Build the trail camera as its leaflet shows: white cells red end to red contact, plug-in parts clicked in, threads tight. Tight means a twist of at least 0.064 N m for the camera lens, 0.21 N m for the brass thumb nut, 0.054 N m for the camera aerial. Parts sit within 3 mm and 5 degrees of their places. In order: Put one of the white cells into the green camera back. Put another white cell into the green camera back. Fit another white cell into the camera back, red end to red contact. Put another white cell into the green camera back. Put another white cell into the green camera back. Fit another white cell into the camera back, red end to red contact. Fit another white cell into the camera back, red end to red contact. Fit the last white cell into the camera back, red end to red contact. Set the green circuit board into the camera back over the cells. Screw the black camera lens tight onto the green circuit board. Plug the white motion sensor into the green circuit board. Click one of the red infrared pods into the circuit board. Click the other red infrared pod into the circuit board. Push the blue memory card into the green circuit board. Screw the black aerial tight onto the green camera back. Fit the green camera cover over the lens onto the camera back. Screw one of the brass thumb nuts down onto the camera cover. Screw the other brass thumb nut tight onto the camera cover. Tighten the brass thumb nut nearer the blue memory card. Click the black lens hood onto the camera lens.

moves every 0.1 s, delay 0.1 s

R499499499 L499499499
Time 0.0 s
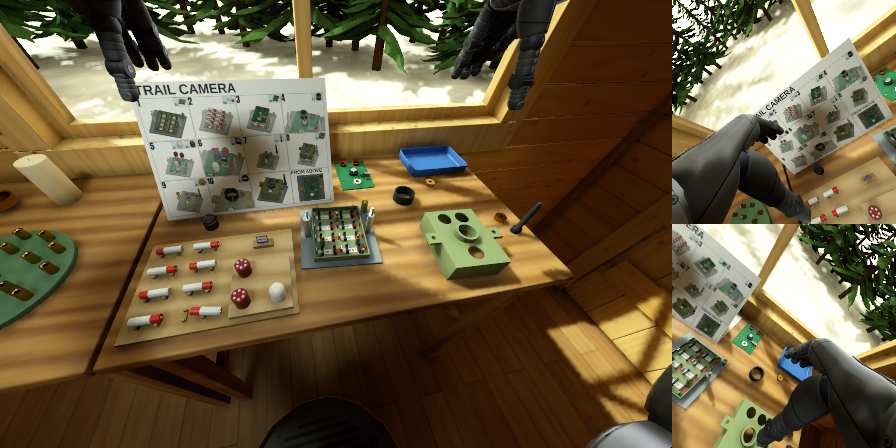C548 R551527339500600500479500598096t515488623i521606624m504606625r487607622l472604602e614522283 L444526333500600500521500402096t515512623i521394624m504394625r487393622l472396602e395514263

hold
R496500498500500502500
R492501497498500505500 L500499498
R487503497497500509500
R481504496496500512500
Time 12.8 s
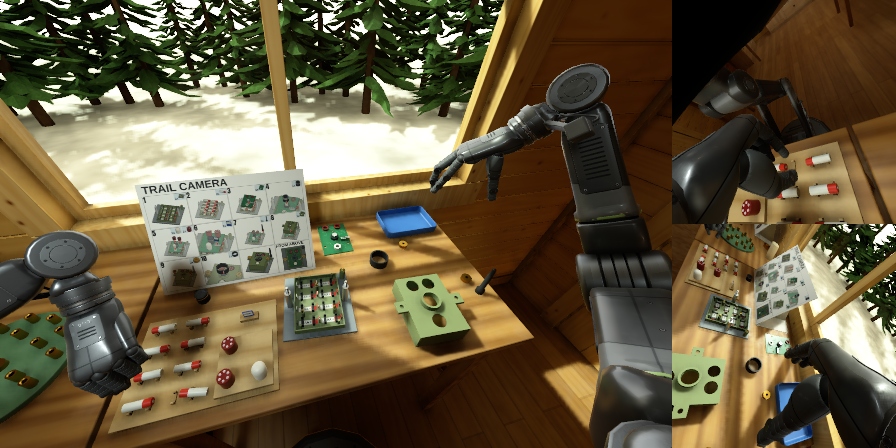C541 R571572361500600500405500530096t515488623i521606624m504606625r487607622l472604602e609576303 L409620285500600500455500589009t515470625i515436625m506456575r490460566l478461560e367572243

L494531486500518500500e501508497
L497522493500511500500
L499512498
hold
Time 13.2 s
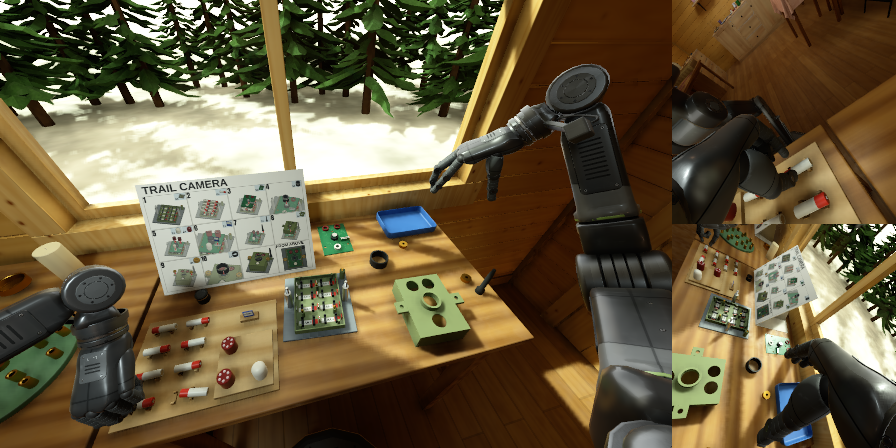C541 R571572361500600500405500530096t515488623i521606624m504606625r487607622l472604602e609576303 L407632280500600500478500598009t515470625i515436625m506456575r490460566l478461560e367575241

hold
hold
L500499499
hold
L500499499
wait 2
L501505500
L502511500500501500500
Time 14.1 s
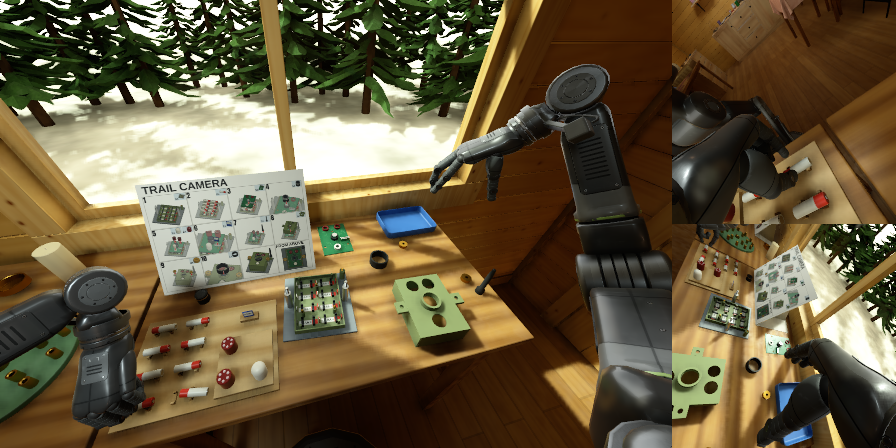C541 R571572361500600500405500530096t515488623i521606624m504606625r487607622l472604602e609576303 L407633280500600500478500597009t515470625i515436625m506456575r490460566l478461560e367576241

L501514500
L500513500
L500508499
hold
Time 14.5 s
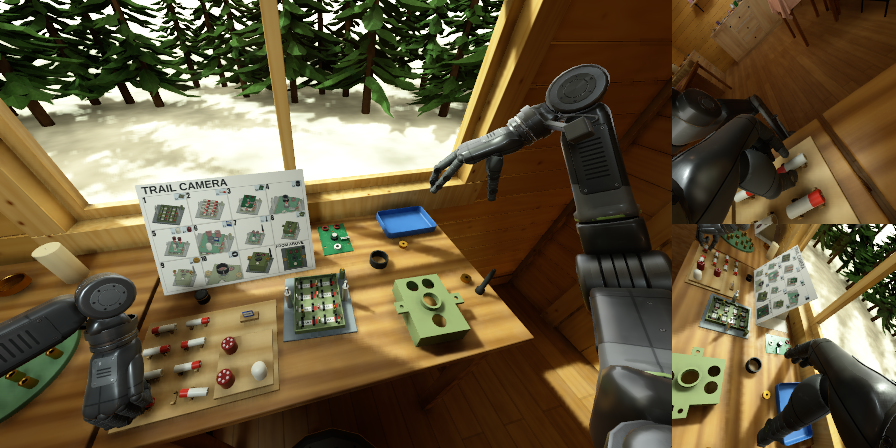C541 R571572361500600500405500530096t515488623i521606624m504606625r487607622l472604602e609576303 L407638280500600500478500598009t515470625i515436625m506456575r490460566l478461560e368578242

hold
Lt500496500i500501501
L500499500500499500500t500494500i500503501
Lt500494500i500505500
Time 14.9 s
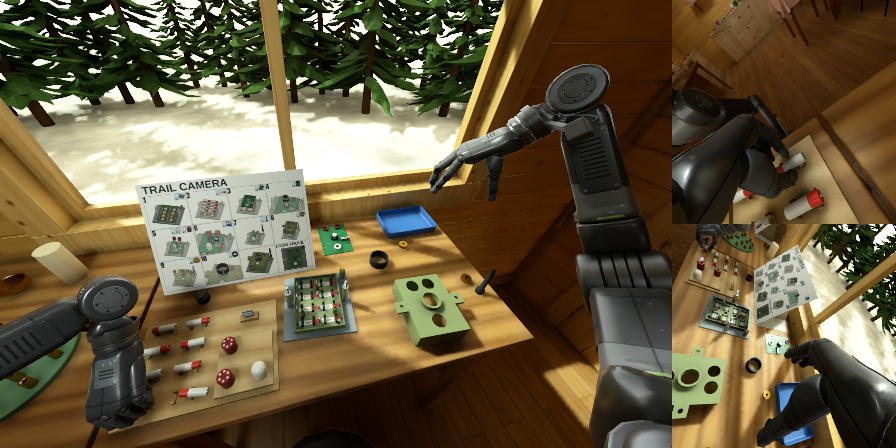C541 R571572361500600500405500530096t515488623i521606624m504606625r487607622l472604602e609576303 L408639280500600500478500598007t515469625i515436626m506456575r490460566l478461560e368578242

L500500499500500500500t500495500i501507500
Li500503500
Lt500493498i501507498m500500499r500500499
Lt501487495i502513495m500500497r500500497l501500497
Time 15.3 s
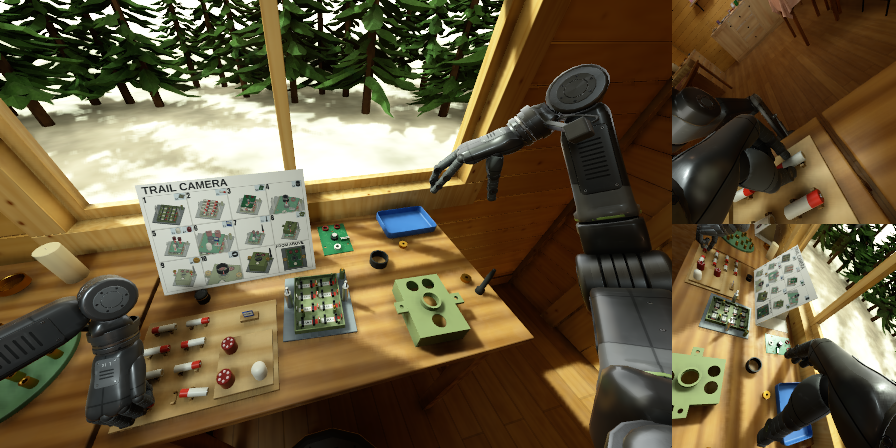C541 R571572361500600500405500530096t515488623i521606624m504606625r487607622l472604602e609576303 L408639280500600500478500598002t515465625i515440626m506456575r490460566l478461560e368578242

Lt502482493i503517493
Lm500500497r500500497
Lt502481493i503517493m500500497r500500497l501499497
L500498500m500500497r500500497
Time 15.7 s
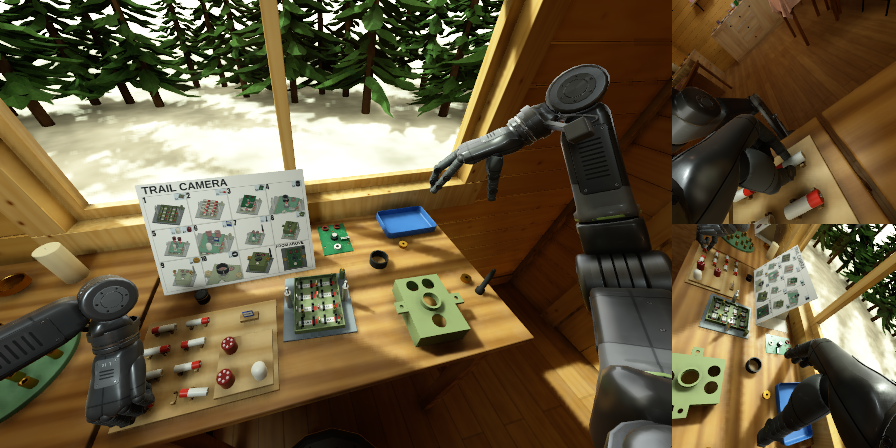C541 R571572361500600500405500530096t515488623i521606624m504606625r487607622l472604602e609576303 L408639280500600500478500598000t515464624i516441625m506456571r490460563l479461557e368578242

L500493500m500500497r500500497l500500498
L501485500i503517494m500500497r500500497l500500498
L509476505e500489509
L519470512500501500500m500500497r500499498l500499498e503483522
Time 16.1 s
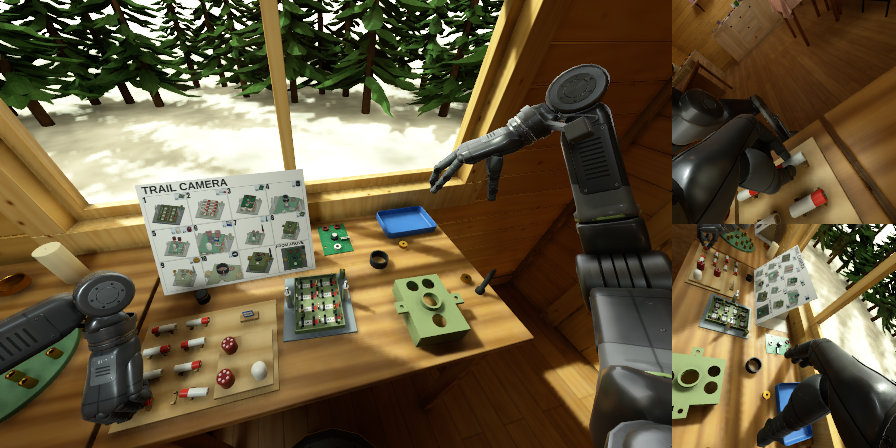C541 R571572361500600500405500530096t515488623i521606624m504606625r487607622l472604602e609576303 L408635281500600500478500597000t515464624i516441626m506455567r490460559l479460553e368577242

L533471522500502500500e509480538
L544476530t502482494m500500497r500499499e517480550
L551481534500501500500e525484556
L552485535500502500500i503518493m500500498r499499499l500499499e531490554
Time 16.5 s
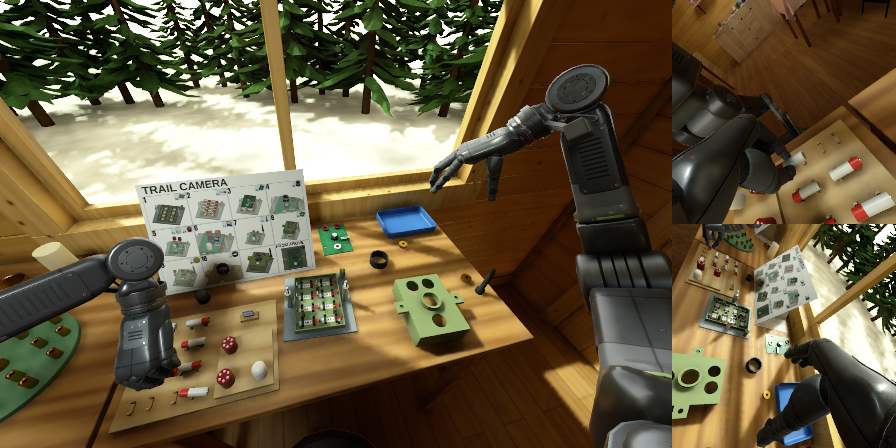C541 R571572361500600500405500530096t515488623i521606624m504606625r487607622l472604602e609576303 L423624291500600500480500598000t515463624i516441626m506455564r490459557l478459552e372570257

L553486535e536493551
L552486535501502499500e540487548
L551488534r500498499e543488544
L551489534501501500500e547494540
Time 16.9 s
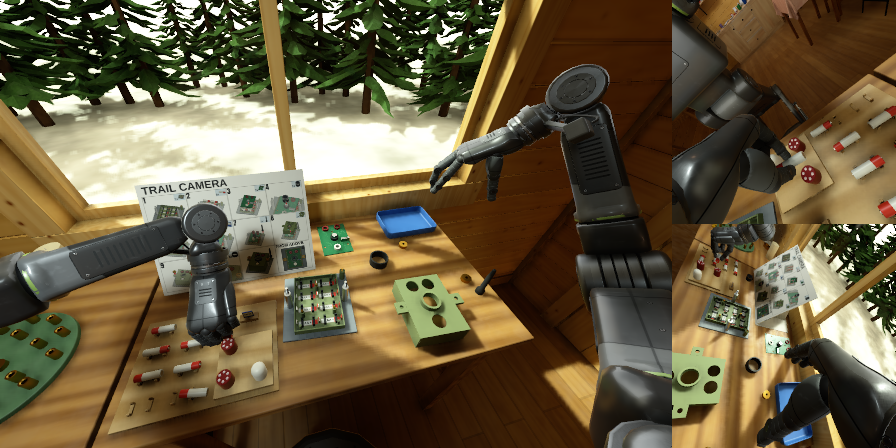C541 R571572361500600500405500530096t515488623i521606624m504606625r487607622l472604602e609576302 L446618306500600500483500598000t515463624i516441626m506455563r490458557l478458551e387565279

L552492534500502500500e553498537
L552496534e556499532
L552505534501502499500e560503528
L548514532e560508521
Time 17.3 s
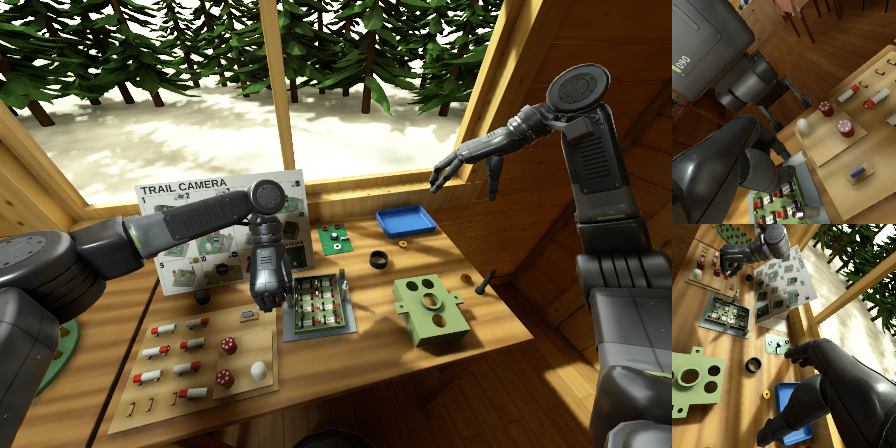C541 R571572361500600500405500530096t515488623i521606624m504606625r487607622l472604602e609576302 L469616321499600499484501599000t515463624i516441626m506455563r490457556l478458551e409563295

L536528524e551515514
L522537515501501500500e537519506
L509536507e521519501
L502528501e510515499
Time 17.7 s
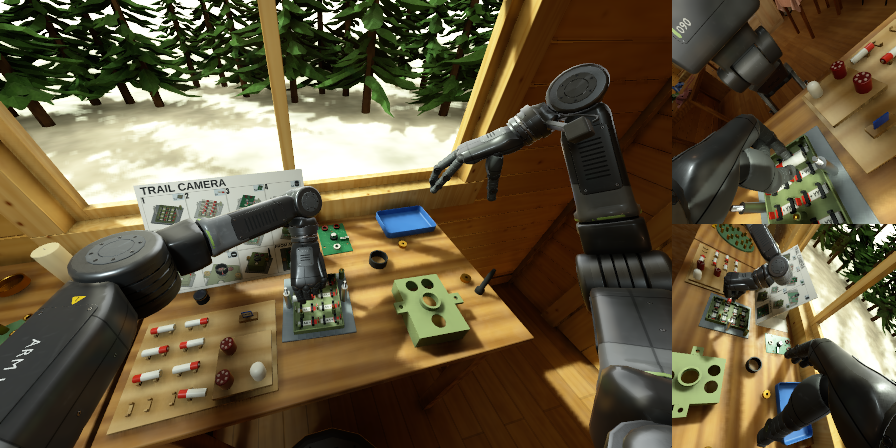C541 R571572360500600500405500530096t515488623i521606624m504606625r487607622l472604602e608576302 L482628330499600499486501599000t515463624i516441626m506455563r490457556l478458551e430568301

L499516499
hold
hold
hold
